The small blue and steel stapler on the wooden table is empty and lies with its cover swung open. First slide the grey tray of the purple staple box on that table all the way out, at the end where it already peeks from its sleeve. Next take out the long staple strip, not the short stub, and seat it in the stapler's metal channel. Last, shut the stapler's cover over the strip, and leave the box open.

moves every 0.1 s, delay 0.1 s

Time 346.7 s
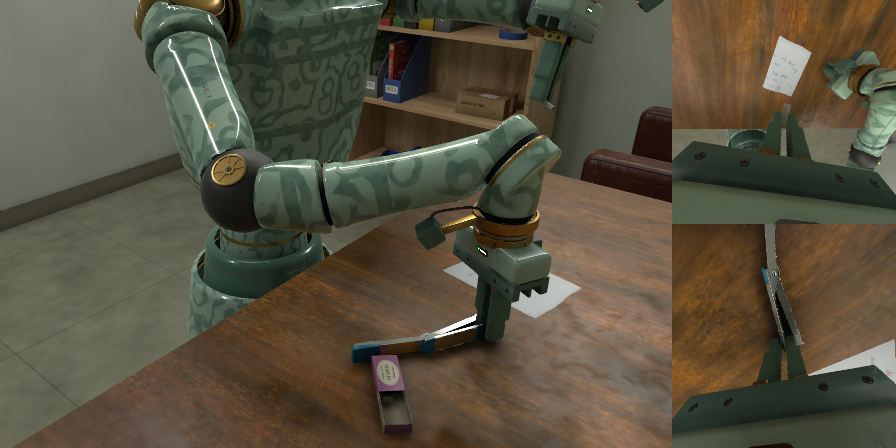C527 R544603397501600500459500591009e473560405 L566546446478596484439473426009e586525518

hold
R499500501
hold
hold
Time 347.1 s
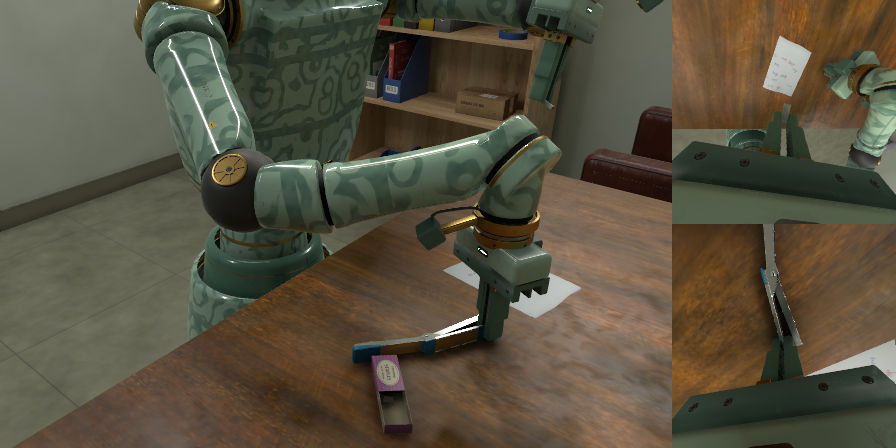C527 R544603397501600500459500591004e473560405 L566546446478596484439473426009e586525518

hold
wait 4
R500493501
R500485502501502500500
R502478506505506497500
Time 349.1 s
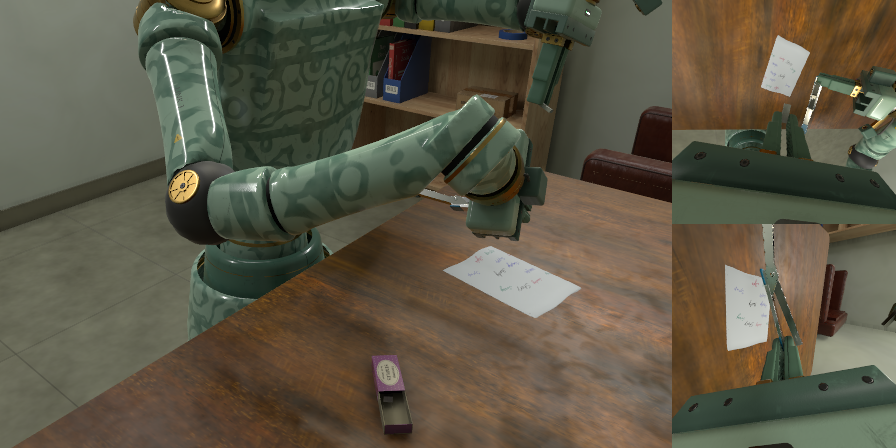C527 R556573420550558564521420556004e464564403 L564547443478596484439473426009e585526517

R508488517530510500500 L480513474
R506490513525508501500 L482515478501500501500
R504493510518506501500 L486515485
R502496506510503500500 L492513493
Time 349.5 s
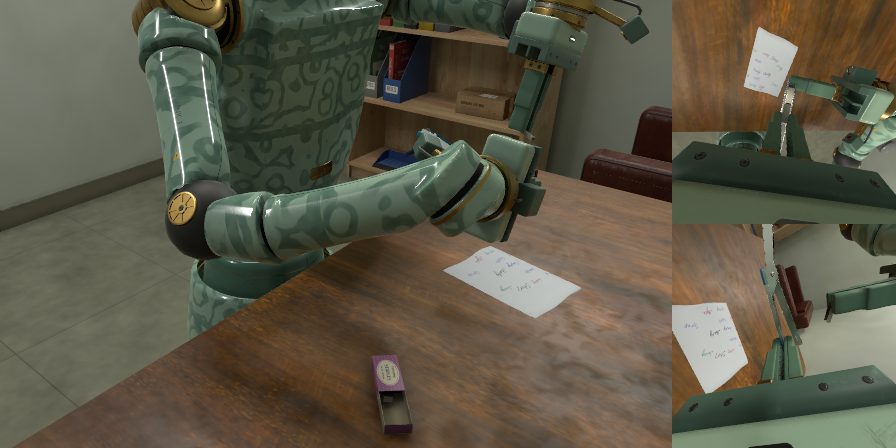C527 R560568426559530575527405517004e462571407 L557553433476596486439474425009e578528508

L496510498
L498505499
L498501500
hold
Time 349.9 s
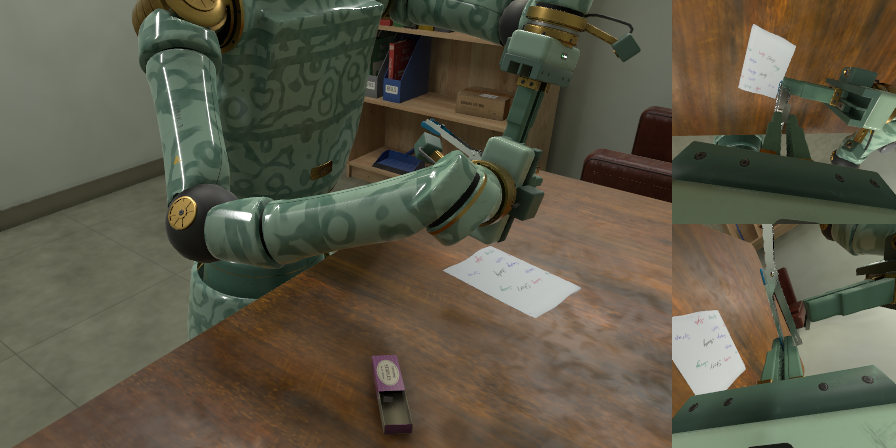C527 R560567427561526575527404511004e461573409 L555557432476596486439474425009e576531506

hold
hold
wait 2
L504504498492495502500
L508507496485491504500
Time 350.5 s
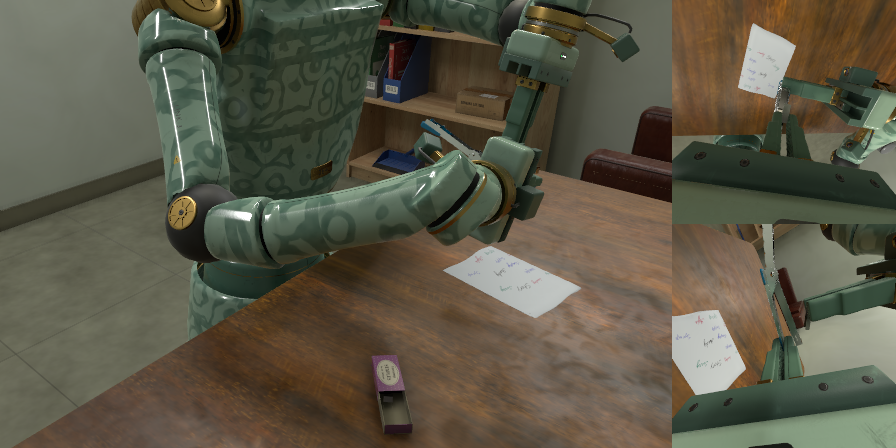C527 R560567427561526575527404511004e461573409 L555557432476596484440472425009e576531506

L507506498489494503500
L502503499496498501500
L498501499
L499501500
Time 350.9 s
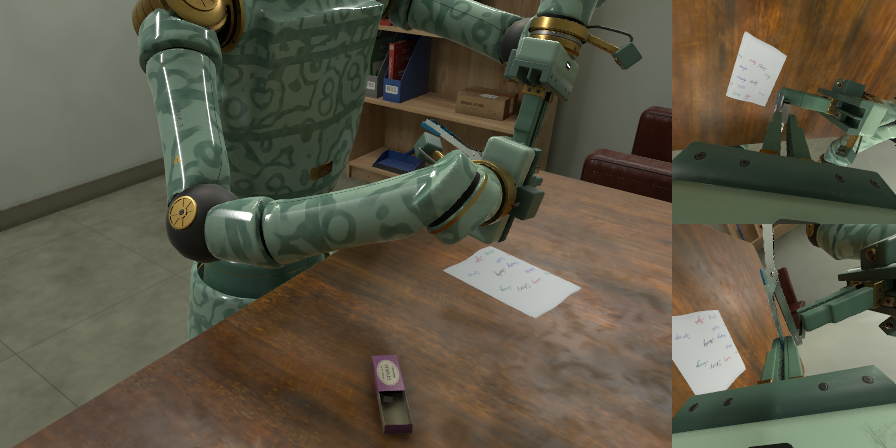C527 R560567427561526575527404511004e461573409 L557560430474592470447460425009e579541512

hold
hold
L500500501
L501501502500500499500
L501501502502501498500
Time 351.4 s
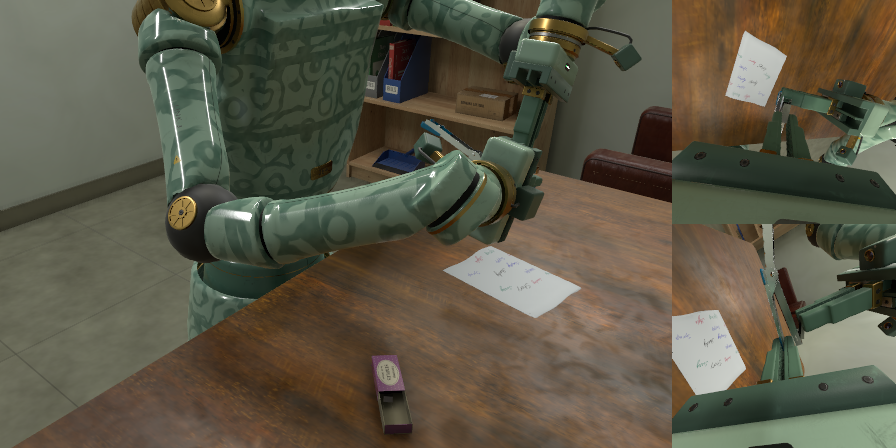C527 R560567427561526575527404511004e461573409 L557560430474592470447460425009e579541512

L500500501504502496500
L499500500504501494500
L498501499503501493500
L498502500502501494500
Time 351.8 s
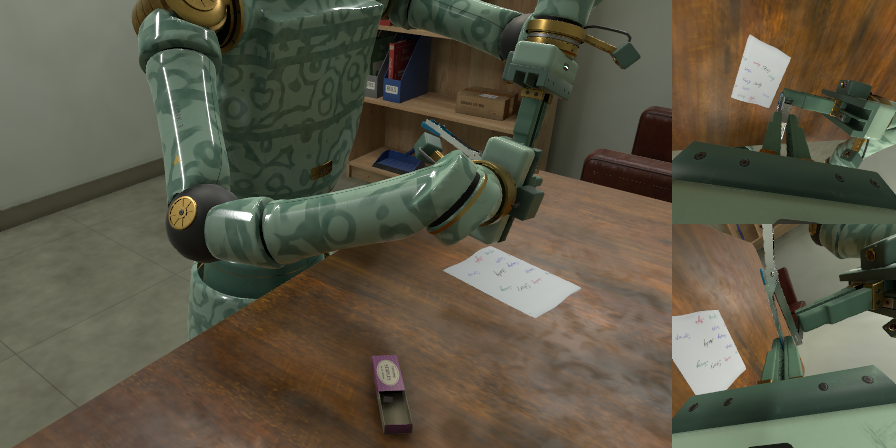C527 R560567427561526575527404511004e461573409 L557560431479594474443467425009e578538510

L499501500501501495500
L499500500500500497500
L499500500
hold
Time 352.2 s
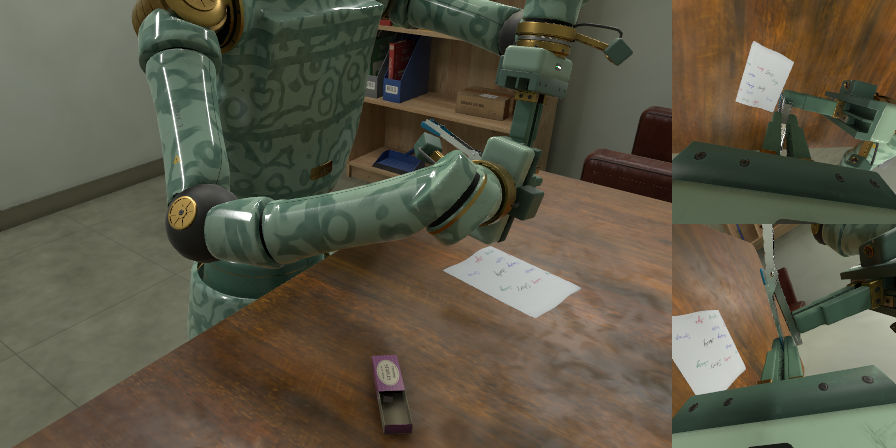C527 R560567427561526575527404511004e461573409 L557561430486596476440473425009e577537509

hold
hold
L499500501500500500505
hold
hold
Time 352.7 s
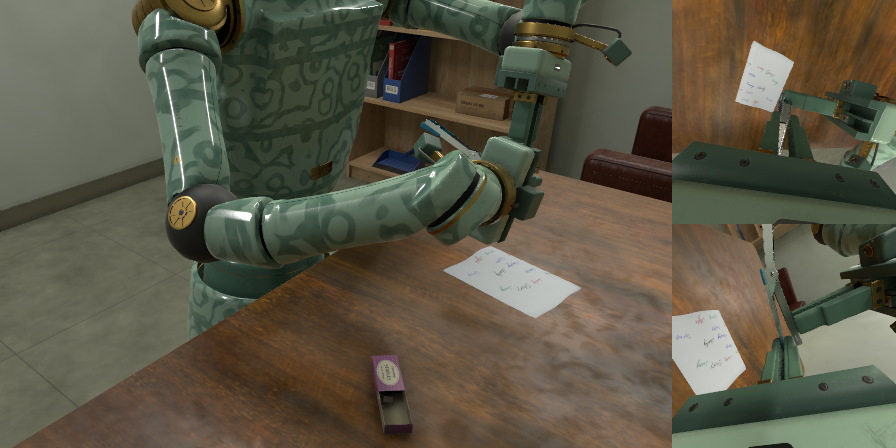C527 R560567427561526575527404511004e461573409 L557561430486596476441473424014e577537509

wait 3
L500497501
L500495501
L501490502
L502485504
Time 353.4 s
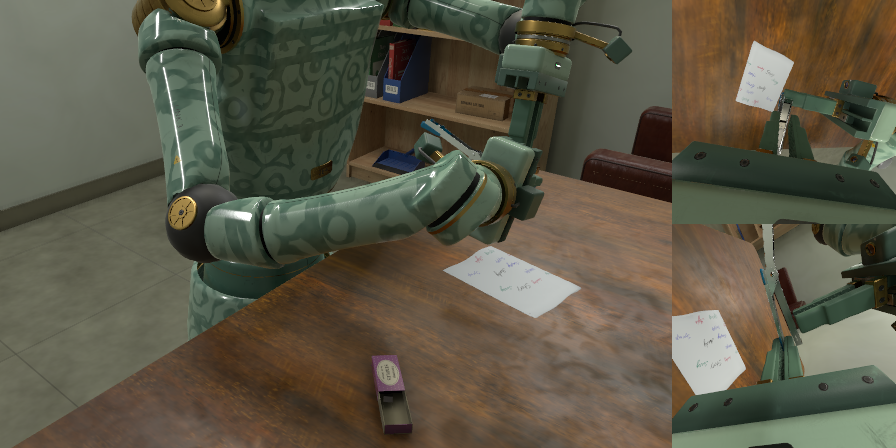C527 R560567427561526575527404511004e461573409 L557560431486596476440473424014e577536509

L502486504
L501492502
hold
hold
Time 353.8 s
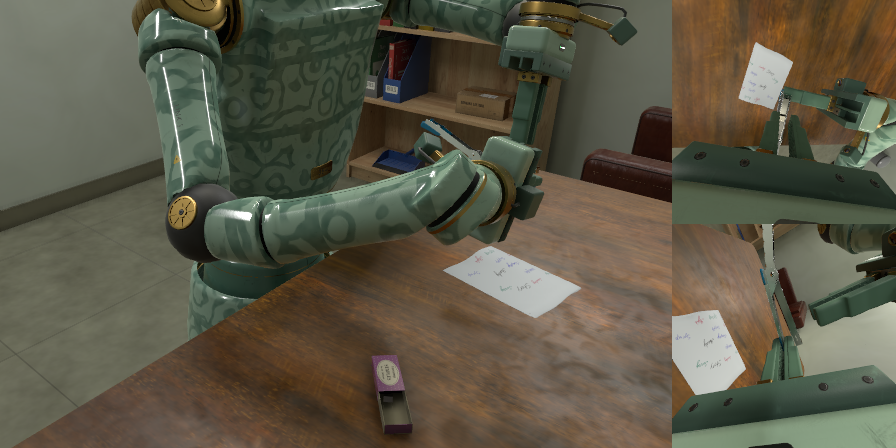C527 R560567427561526575527404511004e461573409 L558556432486596476441472424014e578533509

hold
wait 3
L497501511494507496486e506515511
L493503521487513492500e512530523
L488507529481519488500
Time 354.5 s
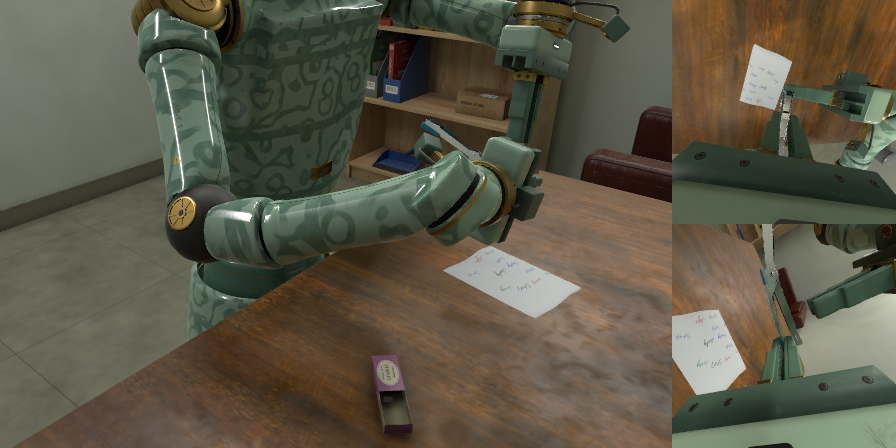C527 R560567427561526575527404511004e461573409 L557556435488595471434471431000e579535511

L482511532477523484500
L477515530475524481500
L473518526476523479500
L469522520477521477500
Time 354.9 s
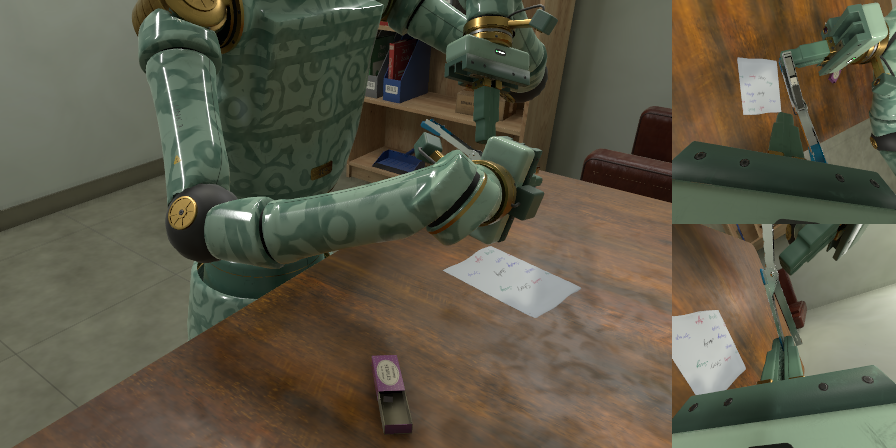C527 R560567427561526575527404511004e461573409 L547563449497579439407476473000e580563530

L467522513479518478500e468555532
L468514502485513483500e471536517
L473506492490508489500e480517500
L479500487495503495500e487506488
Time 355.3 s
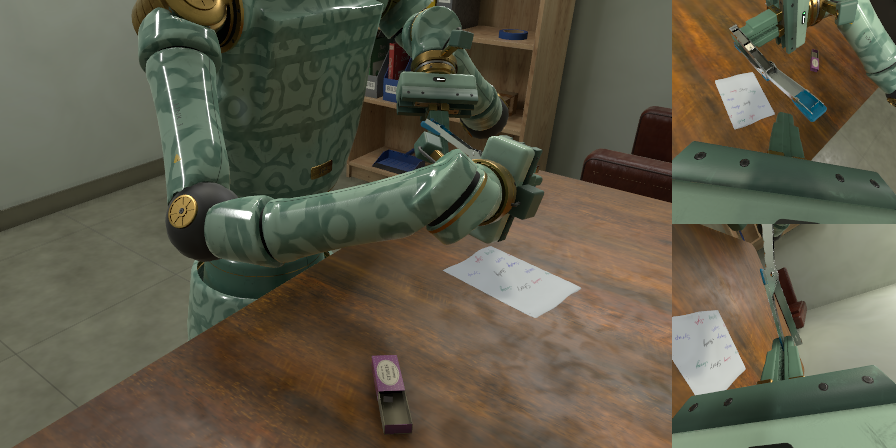C527 R560567427561526575527404511004e461573409 L535570451501563423400497496000e571578538

L487496487e491500483
L494489494500500500500e497495485
L500483502e503492489
L506475504e508487489
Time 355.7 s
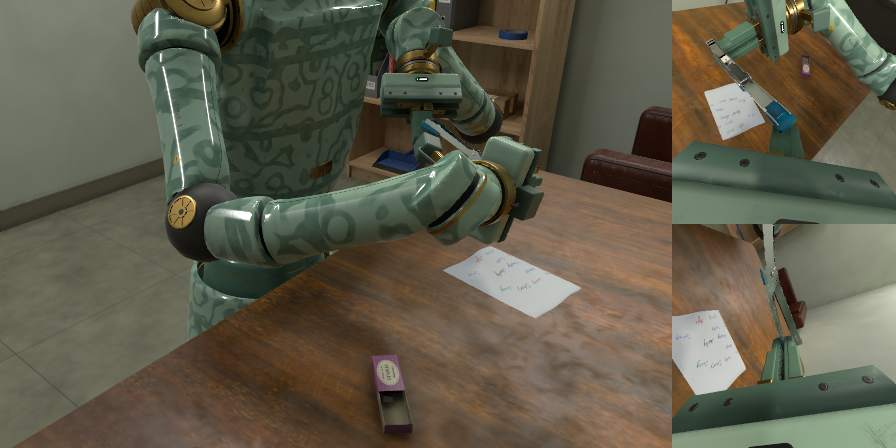C527 R560567427560526575527404511004e461573409 L530567447502561421400500498000e566579532

L511470502e512482487
L515469499e514479488
L519472495e514479490
L522476491e513481494
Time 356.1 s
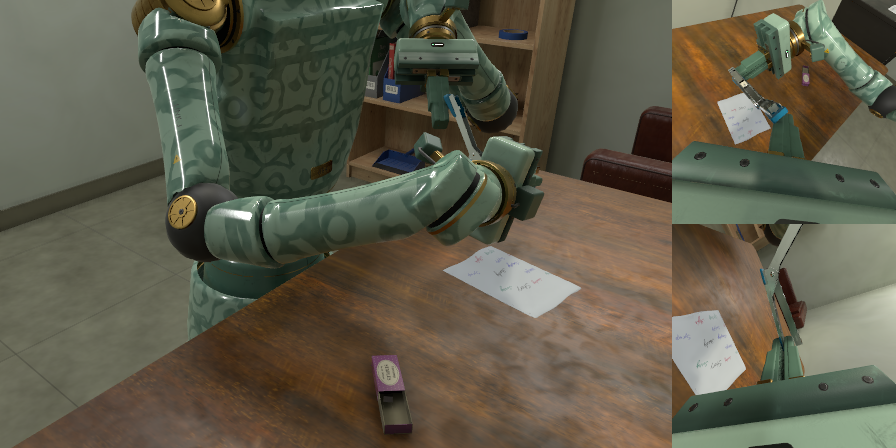C527 R560567427561526575527404511004e461573409 L536554447502561421400499498000e571572527

L525481487e510485496
L527487484e506491497
L527493481500500499500e502496498
L526500479e499500498
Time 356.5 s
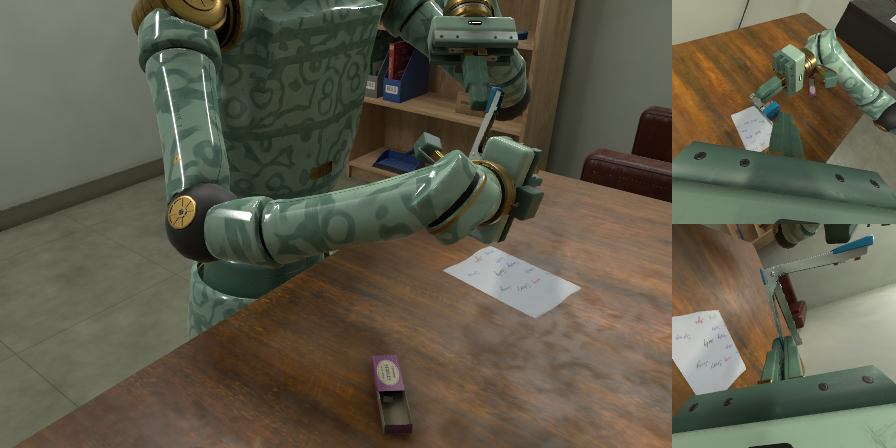C527 R560567427561526575528404511004e461573409 L547547440501562421400499498000e576565525

L525505479e497504499
L521512480
L516515482
L510514487
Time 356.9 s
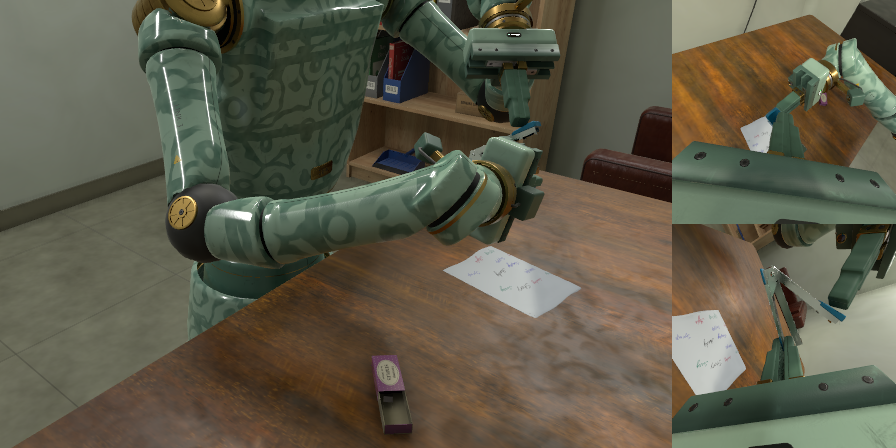C527 R560567427561526575527404511004e461573409 L558551430501562421400500498000e574566524

L504511492
L501510496
L500508497
hold
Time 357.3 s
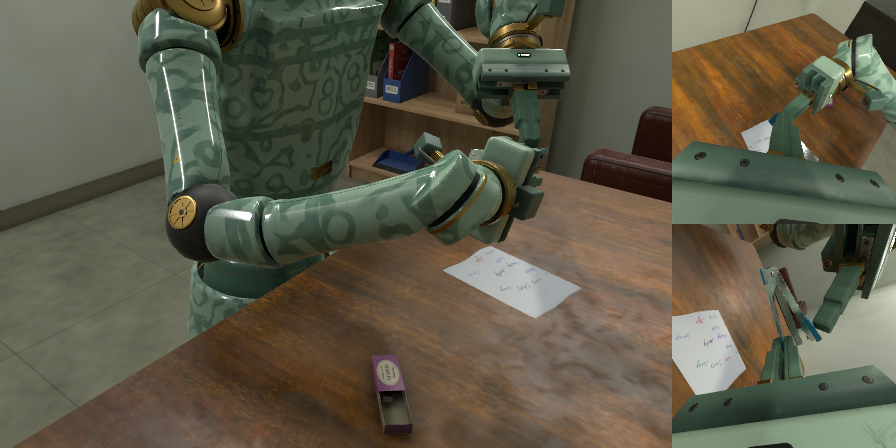C527 R560567427561526575527404511004e461573409 L560556427502562421400500498000e573568524

hold
L502496502
L505491505
L509487510
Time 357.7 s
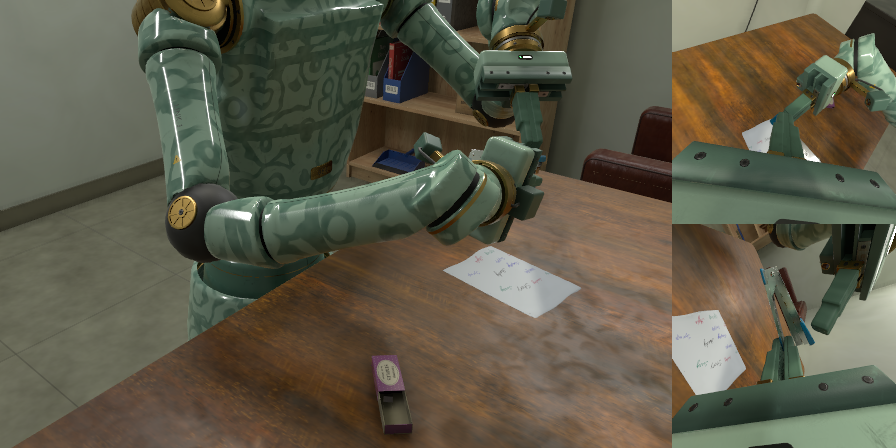C527 R560567427561526575527404511004e461573409 L561555428502562421400500498000e573568525

L512487512e508495506
L508492509
L502497503
R500499500
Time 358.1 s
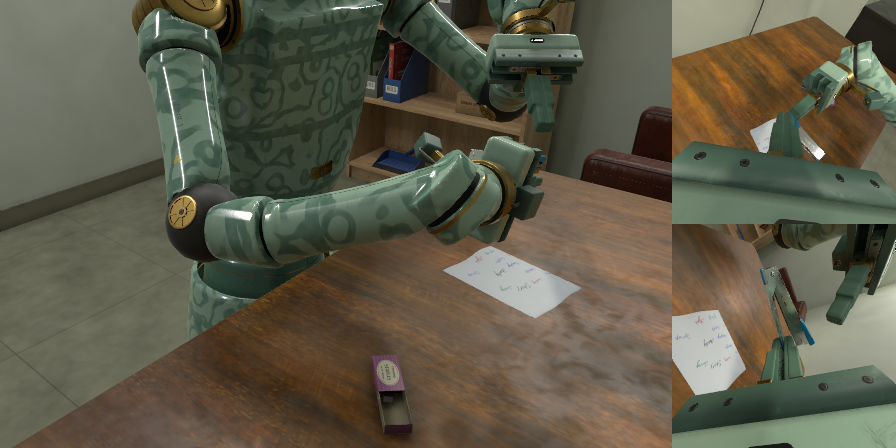C527 R560567427561526575527404511004e461573409 L564551432502561421400500498000e576566527

hold
hold
hold
hold
R497502497493498500500 L502496506500500500530
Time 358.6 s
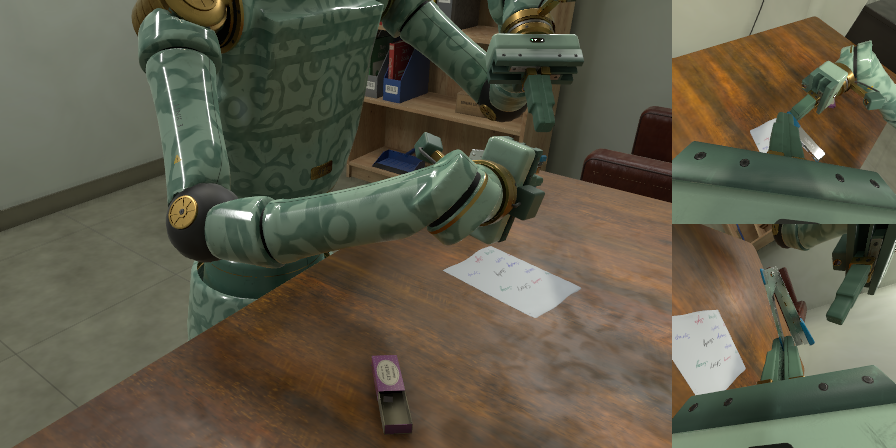C527 R560567427561526575527404511004e461573409 L564551431502561421400500498000e576566527

R495505493485495499500 L505493513
R493508489477493499500e504487492 L508490519
R492510486472492499500 L509488523
R491512484471489500500 L510487525
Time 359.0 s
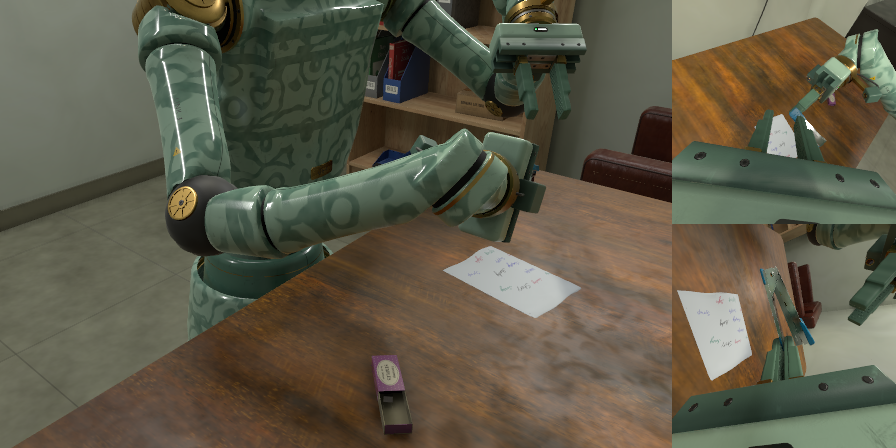C527 R558571422554548569523413543004e462567405 L568547439502561421400500498030e580564532

R490514483471487501500 L510488524e511495516
R490515483471486501500 L508490520
R490515483472485502500 L505492515
R490517482473483503500 L503495508
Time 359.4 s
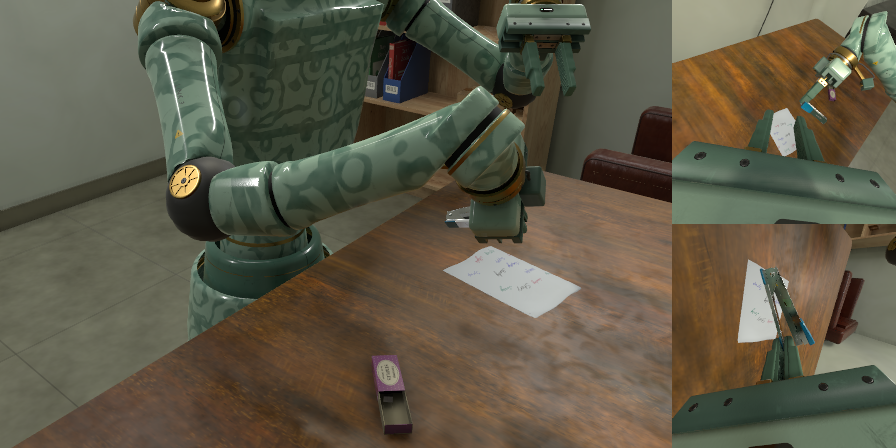C527 R554577415542573554513436576004e464562402 L571543447502561421400500498030e584562537

R490519482474482505500
R490520482475482506500
R489521482476481507500
R489522482477479509500
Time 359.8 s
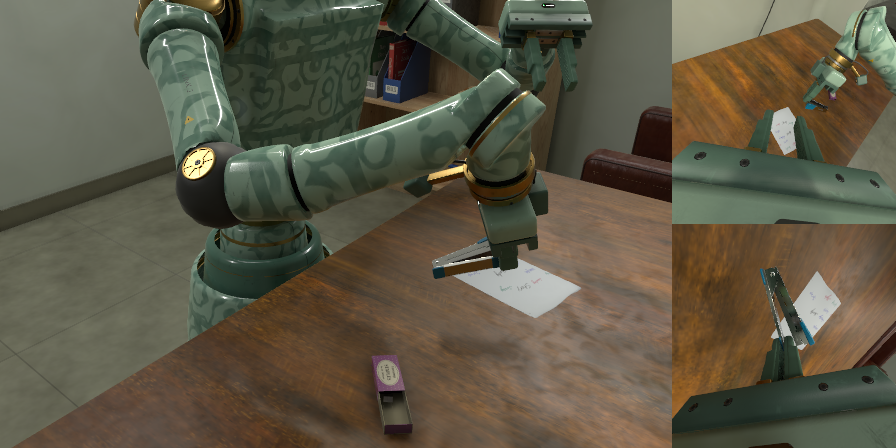C527 R549587406521594527488475596004e469556401 L572542448502561421400500498030e585561539

R489524482479479510500e512501505
R490523483482481510500e510505507
R492522487485484509500
R495518492490491505500
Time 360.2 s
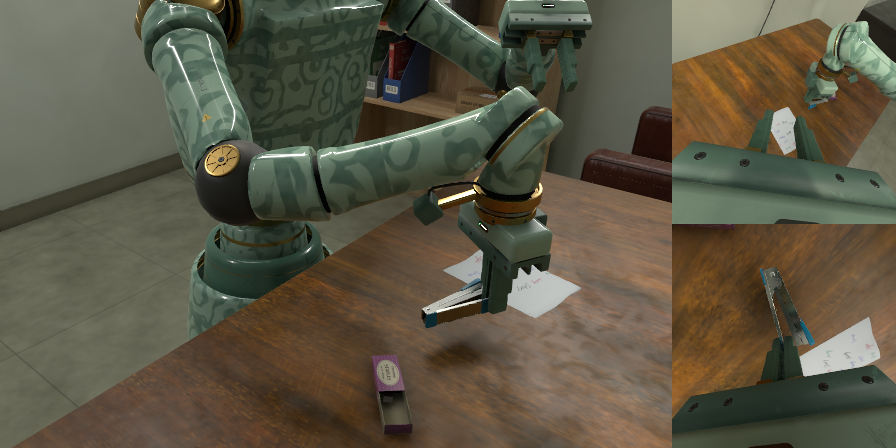C527 R545597398502600503462497592004e473558403 L572542448502561421400500498030e585561539

R498514498
R500510500
R500508501500500500500
R500504501
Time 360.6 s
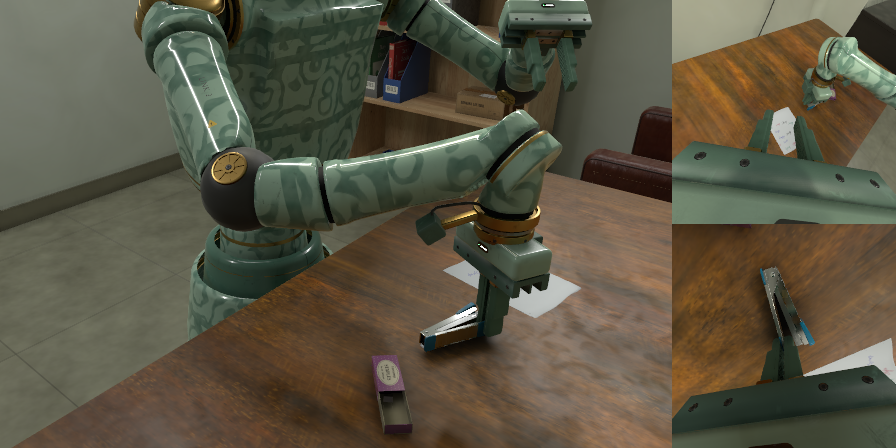C527 R544602397500600500460500591004e473560404 L572542448502561421400500498030e585561539

hold
hold
R499499500500500500510
R500499500500500500506
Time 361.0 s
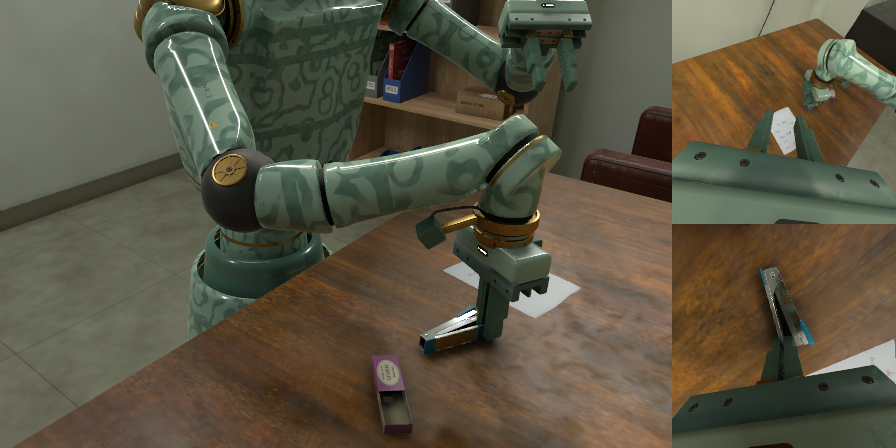C527 R544603397500600500460500591006e473560405 L572542448502561421400500498030e585561539

hold
hold
R503500501
R507499503
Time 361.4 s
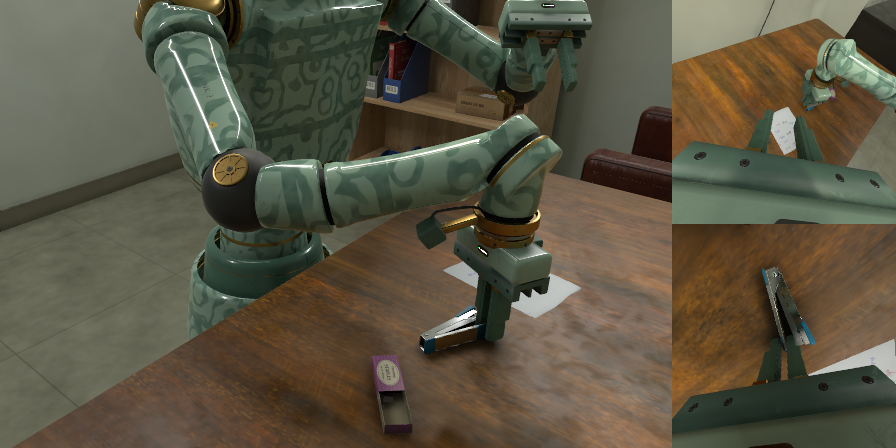C527 R545603397500600500460500591010e473560405 L572542448502561421400500498030e585561539

R510498505
R511495506500500500521
R509483505
R505469503
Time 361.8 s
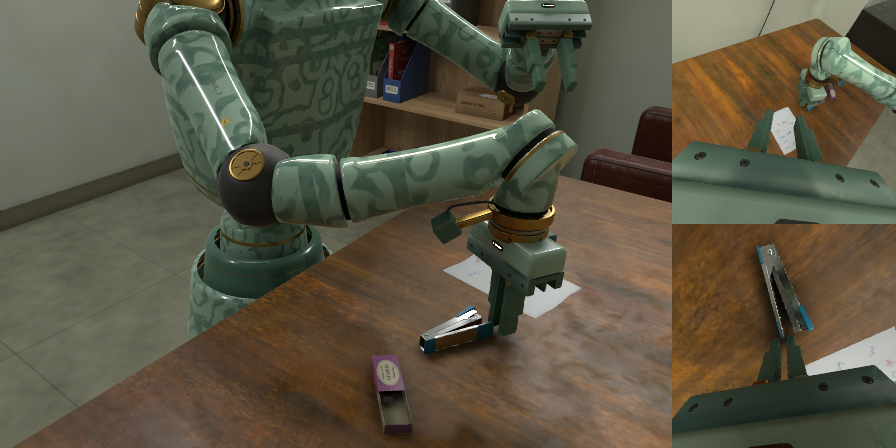C527 R549601399500600500460500591024e478559406 L572542448502561421400500498030e585561539

R502459502
R501458501
R500474500
R500491500
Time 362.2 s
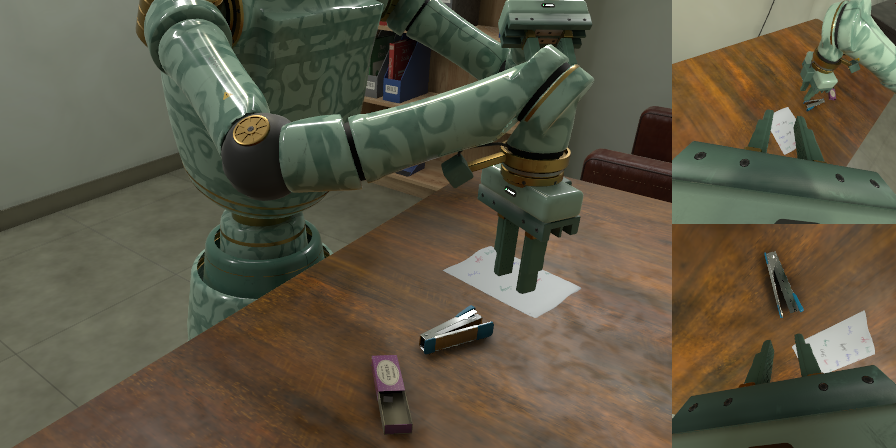C527 R550585400500600500460500591031e480550403 L572542448502561421400500498030e585561539

hold
hold
hold
hold
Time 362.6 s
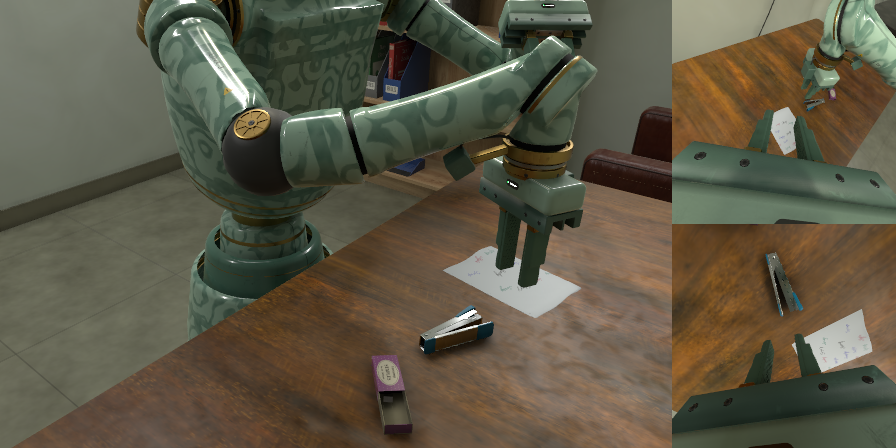C527 R550584400500600500460500592031e480548402 L572542448502561421400500498030e585561539

hold
hold
hold
hold
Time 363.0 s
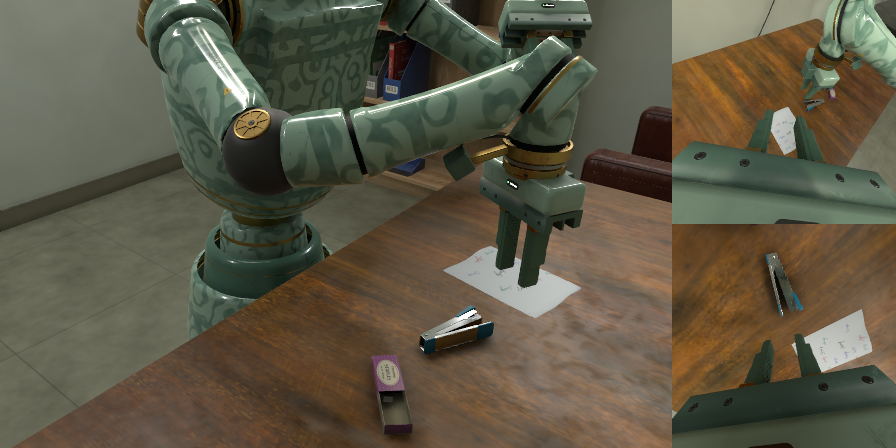C527 R550584400500600500460500592031e480548402 L572542448502561421400500498030e585561539

hold
hold
hold
hold
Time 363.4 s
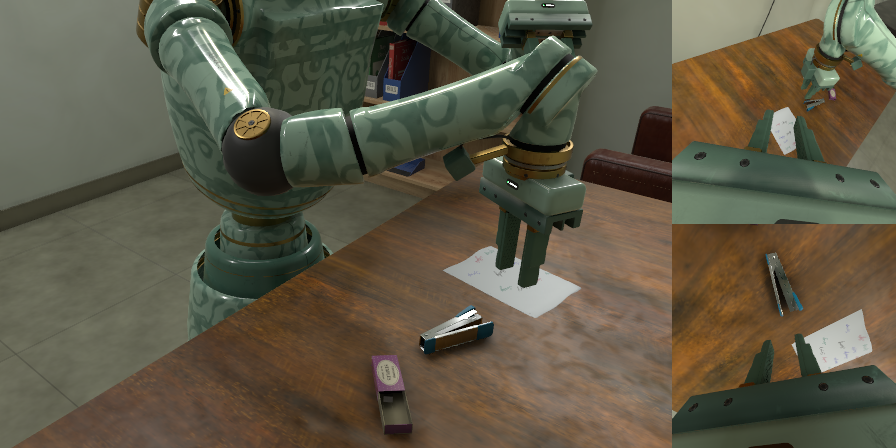C527 R550584400500600500460500592031e480548402 L572542448502561421400500498030e585561539

done
